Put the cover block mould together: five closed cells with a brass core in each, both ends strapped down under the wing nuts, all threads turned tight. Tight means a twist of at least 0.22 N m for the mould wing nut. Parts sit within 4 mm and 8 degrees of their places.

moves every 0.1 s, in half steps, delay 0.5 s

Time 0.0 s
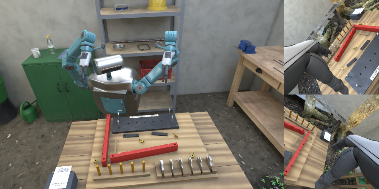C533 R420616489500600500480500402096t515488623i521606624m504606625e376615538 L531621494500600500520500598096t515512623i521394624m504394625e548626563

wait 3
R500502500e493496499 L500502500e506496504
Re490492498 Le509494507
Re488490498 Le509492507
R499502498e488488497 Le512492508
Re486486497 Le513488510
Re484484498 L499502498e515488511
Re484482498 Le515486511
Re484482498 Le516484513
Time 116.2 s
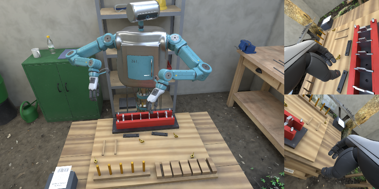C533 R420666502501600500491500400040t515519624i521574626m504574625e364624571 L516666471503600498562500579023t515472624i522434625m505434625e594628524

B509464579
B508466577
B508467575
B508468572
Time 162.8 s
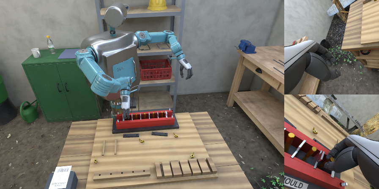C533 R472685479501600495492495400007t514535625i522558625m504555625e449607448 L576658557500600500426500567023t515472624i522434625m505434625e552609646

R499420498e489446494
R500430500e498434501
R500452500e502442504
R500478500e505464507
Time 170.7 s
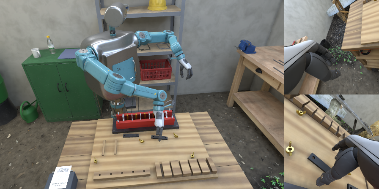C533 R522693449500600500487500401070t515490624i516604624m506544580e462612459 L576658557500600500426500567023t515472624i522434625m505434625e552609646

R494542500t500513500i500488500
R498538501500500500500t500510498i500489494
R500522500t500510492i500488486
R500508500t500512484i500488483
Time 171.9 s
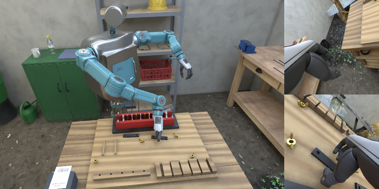C533 R521702449500600500487500401031t516515608i516577608m506543574e462617461 L576658557500600500426500567023t515472624i522434625m505434625e552609646

R500520500t501504500i501495500
R501510502i500495500
Rt500503500i500495500
Rt500502500i500495500
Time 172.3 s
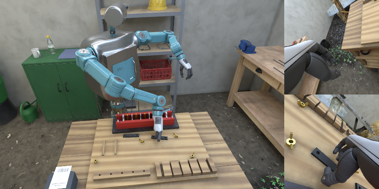C533 R521703449500600500487500401027t516517607i516576608m507543574e462618461 L576658557500600500426500567023t515472624i522434625m505434625e552609646

R500506500t500504500i500495500
Ri500496501
Rt501504500i501496501
Rt501504500i501496500
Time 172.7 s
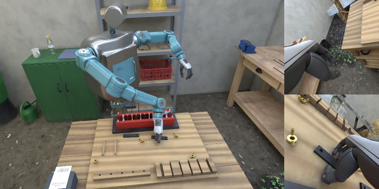C533 R521706449500600500486500401020t517521606i517570607m506543574e463620463 L576658557500600500426500567023t515472624i522434625m505434625e552608646

Rt501504500i501496500
Rt500499500i500496500
Rt500501500i500499500m500500499
Rt500504498i500496498m500500497
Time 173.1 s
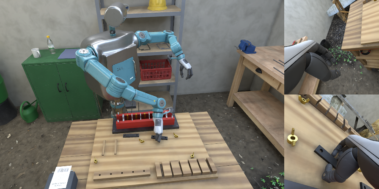C533 R521706449500600500486500401014t516524606i518564607m506543574e463620463 L576658557500600500426500567023t515472624i522434625m505434625e552608646

Rt501507498i501495498
R499502503m500500497
R498498501m500500497
R498490501i501493497m500500497
R497482499m500500497
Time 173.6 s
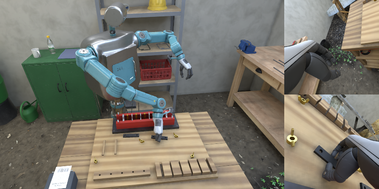C533 R521706449500600500486500401010t517528606i518561607m506543573e463620463 L576658557500600500426500567023t515472624i522434625m505434625e552608646

R495476498500496500500
R488474498500490500500t499504497m500500497
R477476497500482500500
R468478496500474500500m500500497e453484455
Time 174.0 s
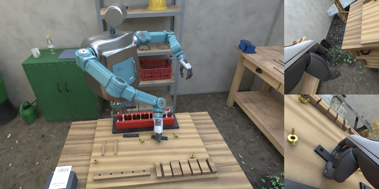C533 R521706449500600500486500401008t518529607i518562608m506543570e463620463 L576658556500600500426500567023t515472624i522434625m505434625e552608646

R459480496500468500500
R455480495500464500500
R452484494500462500500m500501498
R452490494500462500500
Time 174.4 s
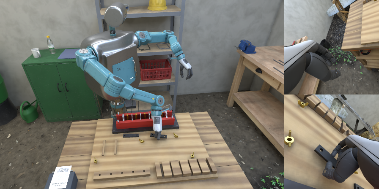C533 R519701449500600500491500400008t518530607i518562608m506543567e461616460 L576658557500600500426500567023t515472624i522434625m505434625e552608646

R452496494501462502500
R452498494501462502500
R453500496501464502500
R453500496502464499500e425498475
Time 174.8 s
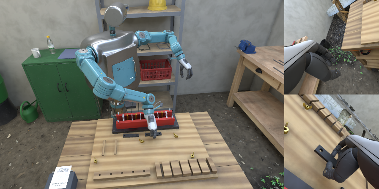C533 R510697448500600499515499401008t518530607i518562608m506544564e450612450 L576658556500600500426500567023t515472624i522434625m505434625e552608646

R452500494502462499500e415508479
R452502494500462500500e413510484
R452500494500462500500e416506490
R453502496500462500500e417502494
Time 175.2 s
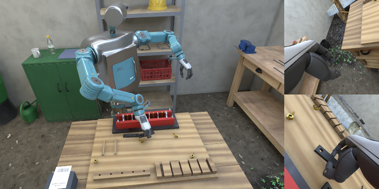C533 R500696447500600500542500409009t518530607i518562608m506544563e437608443 L576658557500600500426500567023t515472624i522434625m505434625e552608646

R452502494500462500500e421498498
R452504494500464500500e427496502
R452504494500464500500e429496506
R453506496501462502500e430500510
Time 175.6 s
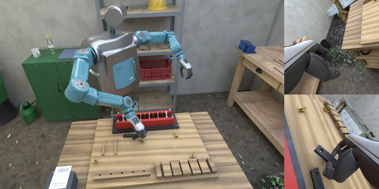C533 R489696446500600500568500427009t518530607i518562608m506544563e416608438 L576658556500600500426500567023t515472624i522434625m505434625e552608646

R453506496500462500500e436498512
R453506496500462500500e443494513
R453504496501462502500e451488512
R452506494501462502500e459484511
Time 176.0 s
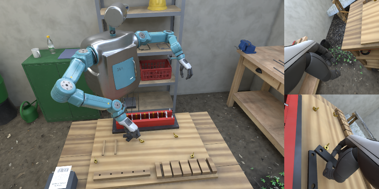C533 R478697445500600500585499448009t518530607i518562608m506544563e400608438 L576658556500600500426500567023t515472624i522434625m505434625e552609646

R452506494502462499500e469480509
R457504496502464499500e486474504
R466504497500472500500e497472499
R475504497498478501500e506480498
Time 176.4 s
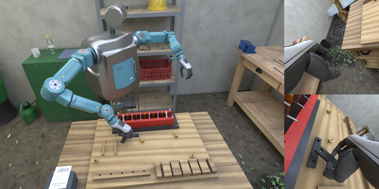C533 R468698444500600500597500474009t518530607i518562608m506544563e387607441 L576658557500600500426500567023t515472624i522434625m505434625e552608646

R480504498498482501500e502490499
R484504498500486500500e500494500
R488508498501492502500e499500503
R496504500500496500500
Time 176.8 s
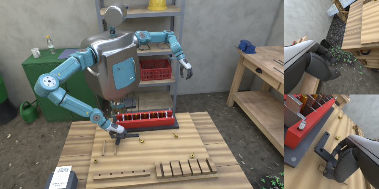C533 R459699444500600501600500498009t518530607i518562608m506544563e383602442 L576658557500600500426500567023t515472624i522434625m505434625e552608646

hold
hold
R501506502502498499500
R499512503501496497500
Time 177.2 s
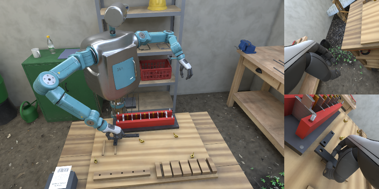C533 R456700443500600500600500508009t518530607i518562608m506544563e383600442 L576658556500600500426500567023t515472624i522434625m505434625e552609646

R498514501501496497500
R497512499
R500506500
hold
